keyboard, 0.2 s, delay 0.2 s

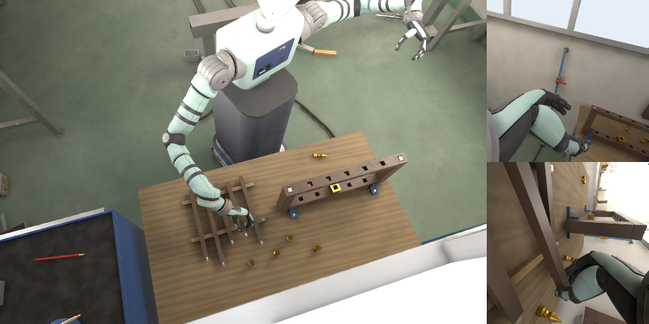R 16 1150 246, 20 71 -68, 96 0 29, 11, tips 13 27 105, 18 52 104, 4 51 102. L 621 840 840, -54 50 -68, -79 0 62, 56, tips 13 -5 104, 18 -74 106, 4 -74 105. Base. Camera 1224, 1 91 42, 100 -1 0

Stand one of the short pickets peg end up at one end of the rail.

R> a5 r35 w16 x11 L> x1
